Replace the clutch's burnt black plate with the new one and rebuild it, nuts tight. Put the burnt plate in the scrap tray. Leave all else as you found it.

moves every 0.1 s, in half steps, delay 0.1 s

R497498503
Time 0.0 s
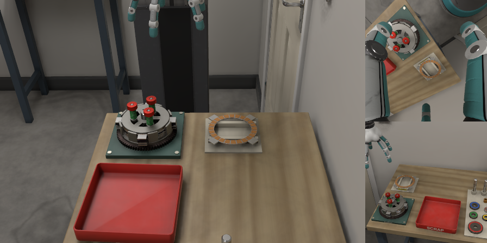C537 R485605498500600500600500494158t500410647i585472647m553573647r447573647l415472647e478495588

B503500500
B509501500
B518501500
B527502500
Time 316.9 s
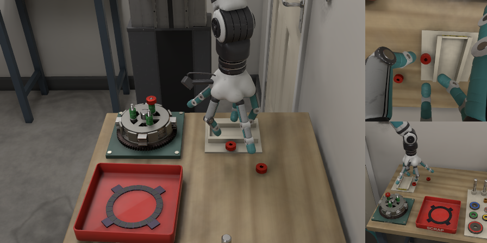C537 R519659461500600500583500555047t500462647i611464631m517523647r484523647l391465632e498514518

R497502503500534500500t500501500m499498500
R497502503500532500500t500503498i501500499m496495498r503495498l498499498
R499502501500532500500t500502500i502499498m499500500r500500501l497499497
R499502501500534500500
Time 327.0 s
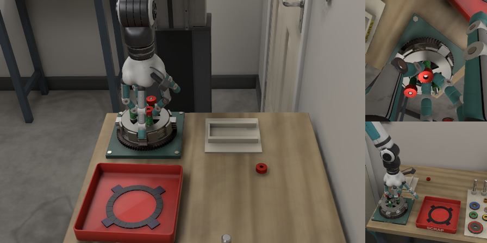C537 R470654472501600500416500555020t500482646i598468641m510514646r489515646l401467640e472504525

R497498503500602500500t500514492m491492494r506490494
R498498504500572500500t500506497m496496498r503495498
R498498504500530500500t500499500i501500500m501500500r501500500
Rm501500500r500501500
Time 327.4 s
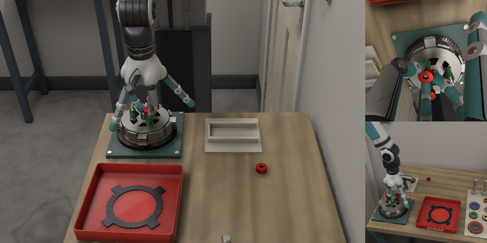C537 R470654472501600500463500593021t500481647i598468641m510515646r489515646l401467640e472504525

Rm501501500
R499500501500498500500t500500499r499501499
Rt500499499i499500501m501502499r499502499
R499492501500498500500t500495500i502499499m503504500r497504500l498499498
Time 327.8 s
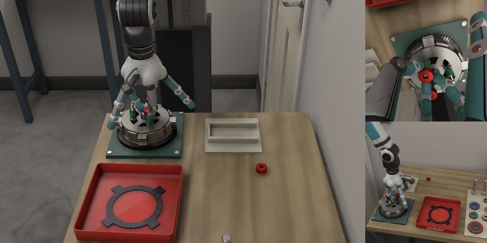C537 R470654472500600500464500593024t500479647i598468641m512516646r488516646l401467640e472504525

R499482501t500494500i508497494m503504500l493498494
R500478503t500496500i510497492m502504501l490497492
R500480503i507498494l490497492
R499486501l492498494
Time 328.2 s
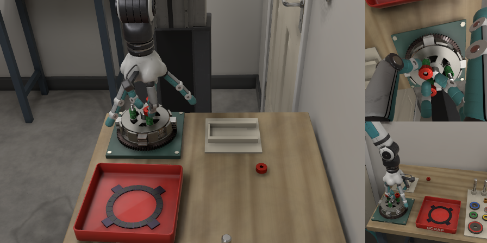C537 R470650472500600500463500593034t500474646i604466637m514520646r486520646l394465635e472502527

R499492501i504499497
Rl498499498
hold
Ri503499497l498499498
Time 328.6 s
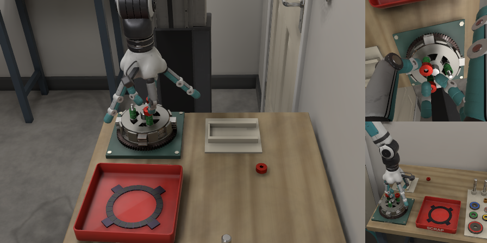C537 R470649472500600500463500593034t500474646i607466635m514520647r485520646l389464631e472501528

Rt500495502i500500499m504505502r496504502l500500499
Rt500477506i493502505m514519506r486519506l507502506
Rt500457505i486504508m527537504r473537505l518506512
Rt500447500i483505509m533545499r467545499l523508515
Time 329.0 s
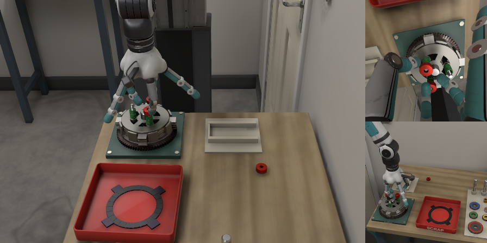C537 R470649472500600500463500593047t500468649i604467637m518525649r482525649l390464632e472501528

Rt500459495i487504505m527536494r474537494l520507511
Rt500475494i494502501r485521494
hold
hold
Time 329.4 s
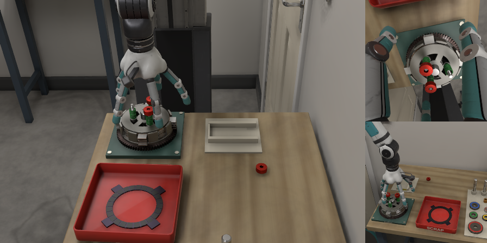C537 R470649472500600500463500593158t500412647i584473648m552571647r449571647l414472646e472501528

hold
Rt500505500i499500500m499499500r500499500l502500500
R499498501500492500500t500512500i495502500m497496500r502496500l505501500
R499498501500456500500t500512500i492503500m495493500r505494500l508502500
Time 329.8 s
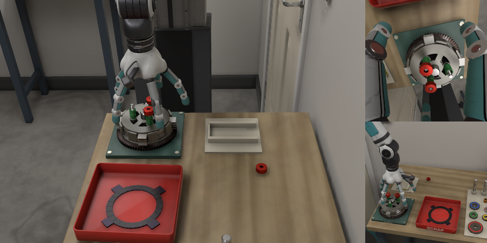C537 R470649472500600500463500593158t500411647i585472646m553572646r448572647l415472647e472501528

R497500503500416500500t500510500i490503500m494492500r506492500l509503500
R497500503500400500500t500506500i490503500m493491500r506492500l510503500
R499498501500398500500t500505500i490503500m493491500r506492500l510504500
R500498503500396500500t500504500i490503500m493491500r506492500l510504500
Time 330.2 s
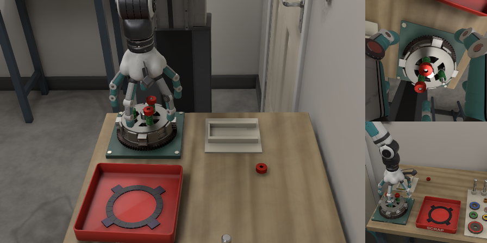C537 R470649472500600500416500554136t500425647i573476647m545561647r455562647l427476647e472501528

R500498503499396499500t500504500i489504500m493491500r506492500l511504500
R499498501499396499500t500505500i489504500m493491500r506492500l511503500
R497498503500396500500t500507500i489504500m493491500r506492500l511503500
R497498503500396500500t500508500i489504500m493490500r506491500l511503500
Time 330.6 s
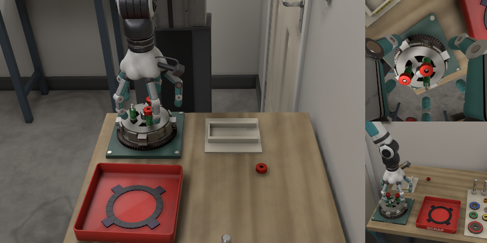C537 R470649472500600500401500487118t500430647i562480647m538552647r461554647l438480647e472501528

R499498501500398500500t500508500i489504500m493490500r506491500l511504500
R499498501500398500500t500508500i489504500m493490500r506491500l511504500
R499498501500396500500t500508500i489503500m493490500r507491500l511504500
R499498501500396500500t500509500i488503500m493490500r507491500l511504500
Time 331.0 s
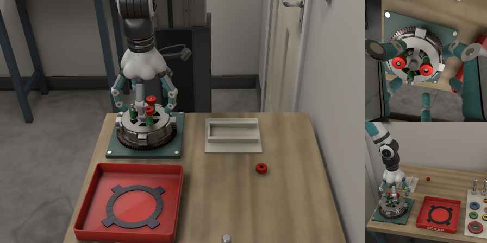C537 R470649472500600500448500415091t500441647i547485647m529540647r469543647l452484647e472501528

R499498501500396500500t500510500i488504500m493490500r507490500l512504500
R500500503500396500500t500510500i488504500m493490500r507490500l512504500
R498500504500396500500t500511500i489504500m493490500r507490500l512504500
R497498503500396500500t500511500i489504500m493490500r507490500l512504500
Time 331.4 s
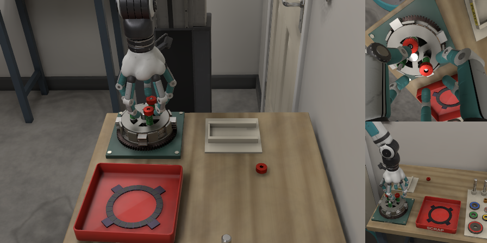C537 R470649472500600500515500401068t500451647i536488647m522530647r476533647l464488647e473501528

R499498501500398500500t500511500i494502500m497495500r507490500l506502500
R499498501500398500500t500511499i494502499m496495499r504494499l506502499
R499498501500396500500t500511499i496501499r504495499l504501499
R499498501500396500500t500511500m498498500
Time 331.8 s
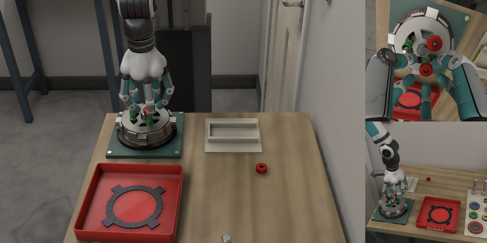C537 R470649472500600500586500449042t500466647i526492647m515521647r484522647l474492647e472501528

R498498504500396500500t500503499i493502498m496495498r505493498l507502498
R498498504500396500500t500499500i499500500m500500501r501499500l501500500
R499498501500396500500t500501500m500501500
R499498501500396500500t500503499i498501499m499498499r501498499l502501499
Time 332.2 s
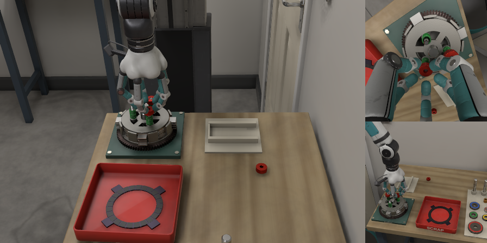C537 R470649472500600500596500526033t500471646i521493646m513518646r487518646l479493646e473501528

R499498501500396500500t500500501i501500500m501501500r499501500l499500500
R499498501499398499500t500501501i501500501l499500501
R497500503499428499500t500501499i498501499m499498499r501498499l502501499
R497500503500470500500t500509496i489504495m493490495r507490495l511504495
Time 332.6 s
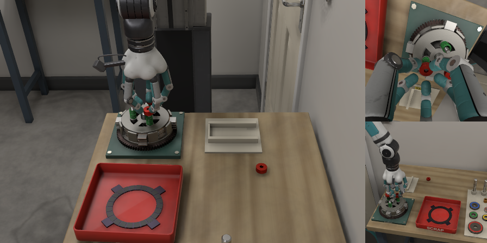C537 R470649472500600500558500582033t500473647i522493646m513518646r487518646l478493646e472501528

Rt500502500i501500501m500501501r500501501l499500501
Rt500503499i496501498m498497498r502498498l504501498
Rt500497502i507497503m504506503r496506503l493497503
R500504503
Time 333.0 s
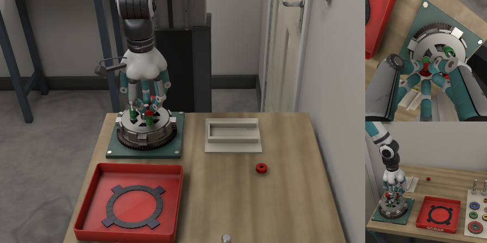C537 R470649472500600500546500589024t500478645i518494644m511515645r489515644l482495645e472501528

R500512503i505498502l495498502
R499518501
R499518501m500500501
R497512503t500503500i497501500m498497500r502497500l504501500
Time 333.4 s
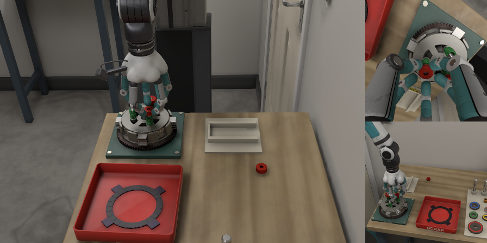C537 R470653472500600500546500589031t500476646i522493646m514519647r486519646l477493646e472503525

Rt500504500i496501500m497496500r503496500
Rt500504500m496495499
R499498501500502500500t500504500i496502500m497495500r503496500l504502500
Rt500504500i496502500m498497500r500500499l500501500
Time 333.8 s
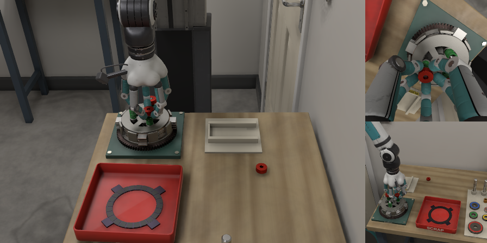C537 R470654472500600500546500589024t500479646i520493646m511516647r488516647l480493647e472504525

R499498501t500499500i496502500m500500499r500500499
Rt500504498i495502497m495494496r504494496l507502497
Rt500509495i488504492m490487491r510487492l515504492
Rt500512494i485504491m489485490r511484491l518505491
R499498501500532500500r510486491l516505491
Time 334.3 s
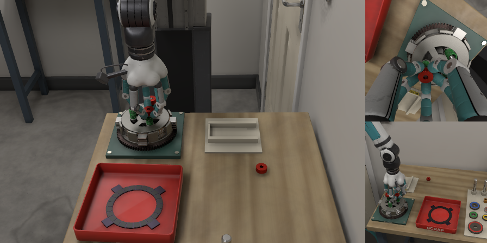C537 R470654472500600500547500588021t500481646i517494646m511514647r489515646l482494646e472504525

R499498501500574500500i486505492r509486492
R499498501500598500500m489486490l516506491
R499498501500604500500i484506490m488485489r510485490l517506490
R499498501500604500500t500514492i481507488m486483487r512482488l520507488
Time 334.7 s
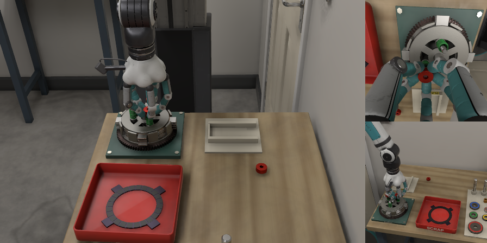C537 R470654472500600500587500549020t500481646i517494646m511514647r490515646l482494646e472504525

R499496501500604500500t500515492i480507487m485482486r512481487l521507487
R497496503500604500500
R497498503500604500500
R497496503500604500500
